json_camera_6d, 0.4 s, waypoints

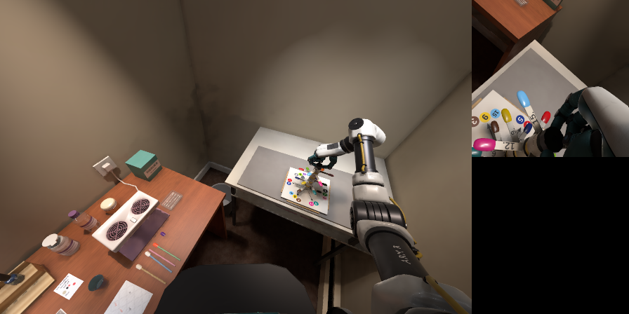R 376 46 718, 1 70 71, -93 -25 26, 12, tips 17 28 107, 18 66 108, 7 44 69, -10 41 60, -21 40 55. Base. Camera 1516, 0 -70 -72
{"arm": {"position": [0.376, 0.046, 0.718], "rotation": [-0.364, 0.668, -0.649, -0.931, -0.252, 0.262], "gripper": 0.012, "thumb": [0.017, 0.028, 0.107], "index": [0.018, 0.066, 0.108], "middle": [0.007, 0.044, 0.069], "ring": [-0.010, 0.041, 0.060], "little": [-0.021, 0.040, 0.055]}, "base": [0.000, 0.000, 0.000]}

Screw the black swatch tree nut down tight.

{"arm": {"position": [0.377, 0.047, 0.716], "rotation": [-0.938, 0.250, -0.240, -0.347, -0.670, 0.657], "gripper": 0.000, "thumb": [0.018, 0.034, 0.105], "index": [0.019, 0.061, 0.106], "middle": [0.007, 0.044, 0.064], "ring": [-0.010, 0.042, 0.057], "little": [-0.021, 0.041, 0.052]}, "base": [0.000, 0.000, 0.000]}
